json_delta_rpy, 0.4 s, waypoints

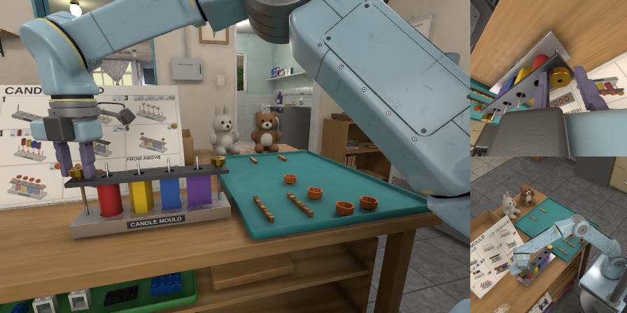R 397 480 112, 0 0 -100, 47 88 0, 37. Base. Camera -26 321 232, 94 -23 -25, -24 -97 -1

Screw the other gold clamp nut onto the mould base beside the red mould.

{"arm": {"position": {"x": 0.3, "y": -0.5, "z": 0.3}, "rotation": {"roll": 0.0, "pitch": 0.0, "yaw": 0.1}, "grip": 0.35}, "base": {"forward": 0.0, "left": -0.2, "turn_left": 0.0}}
